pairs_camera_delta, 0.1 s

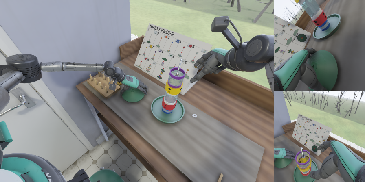R 212 -68 460, -40 44 80, 47 -65 59, 76, tips 15 1 124, 24 92 125, 6 92 125, -10 41 65, -21 39 59. L -21 18 767, 3 62 78, -100 4 1, 96, tips 15 26 116, 21 -119 116, 4 -121 117, -13 -114 118, -29 -109 99. Base. Camera 1538, -1 -67 -74

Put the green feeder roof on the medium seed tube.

R: position x=+1 y=-1 z=+2 rotation rx=-0.1 ry=+0.0 rz=+0.0 grip=+1 thumb thumb_x=+0 thumb_y=+0 thumb_z=+0 index index_x=+0 index_y=+0 index_z=+0 middle middle_x=+0 middle_y=+0 middle_z=+0 ring ring_x=+0 ring_y=-1 ring_z=+1 little little_x=+0 little_y=+0 little_z=+0 | L: position x=+0 y=+6 z=+6 rotation rx=-0.3 ry=+0.1 rz=-0.1 thumb thumb_x=-2 thumb_y=-10 thumb_z=+3 index index_x=+0 index_y=+10 index_z=+4 middle middle_x=+0 middle_y=+8 middle_z=+3 ring ring_x=+1 ring_y=+4 ring_z=+2 little little_x=+0 little_y=+0 little_z=+0 | base forward=+0 left=+0 turn_left=+0.0
